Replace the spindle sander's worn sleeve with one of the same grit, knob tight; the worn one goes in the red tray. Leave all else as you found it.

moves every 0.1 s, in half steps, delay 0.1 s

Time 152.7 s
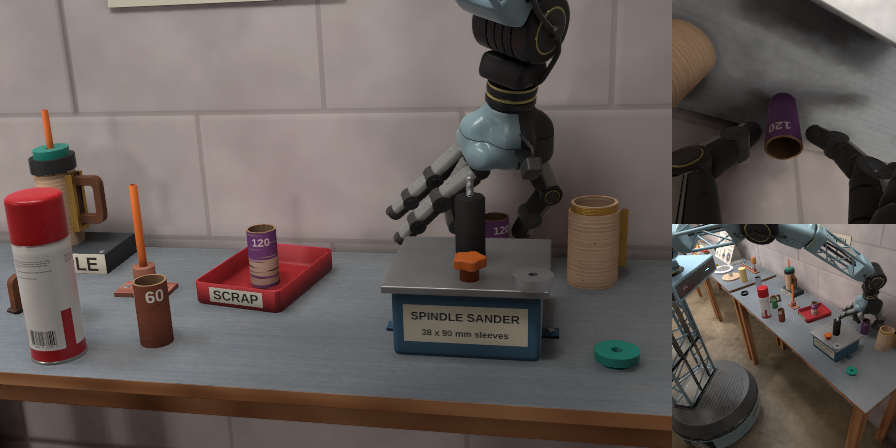C517 R544591526493596527401496489047t500464676i530624657m500534678r470624657e487464430

Rt500505500m500495500
Rt500505500m500495500
Rt500505500m500495500
Rt500505500m500495500
Rt500502499i500500501m500496499
Rt500508498i500498502m500487496r500497502
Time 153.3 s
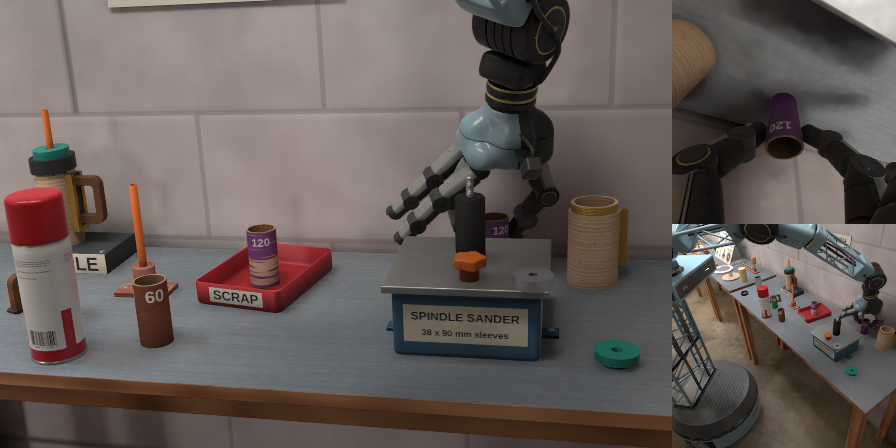C517 R544591526493596527401496489034t500470676i530624657m500528678r470624657e487464430

Rt500513495i500493506m500479492r500493506
Rt500515495i500490508m500477491r500493506
R500492500t500516495i500491507m500477492r500492506
R500480500i500495503r500492506
R498456496i500498501r500492506
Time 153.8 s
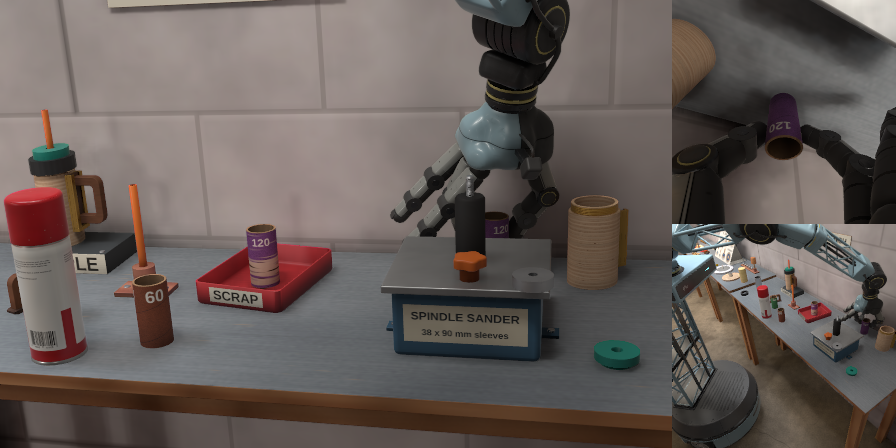C517 R544591526493596527401496489030t500471675i530613667m500525677r470618663e487464430

R495430486500498500500r500492505e491440487
R491412469500496500500i500503498r500492505e489418471
R485410448500496500500e491410449
R482416432500494502500i500504497r500494503
R479420422500494502500
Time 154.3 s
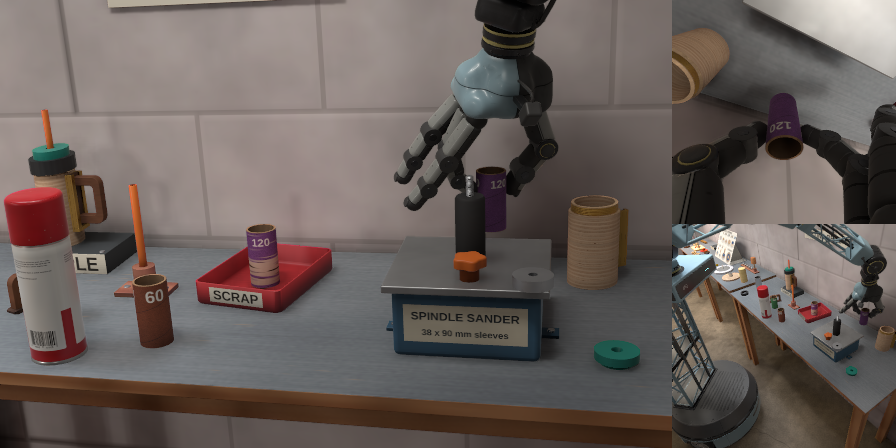C517 R542572520493596527401497487030t500472675i530604673m500525677r470605671e485446423

R477424422498494502500r500495503
R475422421498494502500r500495502
R477424422500494502500
R477424420500492502500
R479428424r500497501
